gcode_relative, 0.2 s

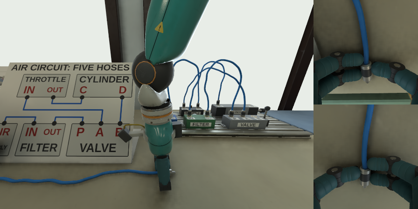R 398 -11 1, 2 -10 -100, 100 6 2, 9, tips 0 -15 130, 12 10 131, -12 12 131. L 366 451 0, 2 10 -99, -100 9 -1, 10, tips 0 15 130, 12 -11 130, -12 -12 131. Base. Camera 200 1 233, 96 2 -28, 2 -100 0

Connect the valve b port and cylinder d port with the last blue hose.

T1 G91 G1 X0.0 Y0.0 Z0.0 A0.0 B0.0 C0.0 S5.7
T1 M100 (thumb) 0.0 4.4 -1.7
T1 M100 (index) 0.0 0.8 -1.6
T1 M100 (middle) 0.0 -3.4 -1.6
T2 G91 G1 X0.0 Y0.0 Z0.0 A0.0 B0.0 C0.0 S5.8
T2 M100 (thumb) 0.0 -5.5 -1.9
T2 M100 (index) 0.0 -0.2 -1.7
T2 M100 (middle) 0.0 5.6 -1.8
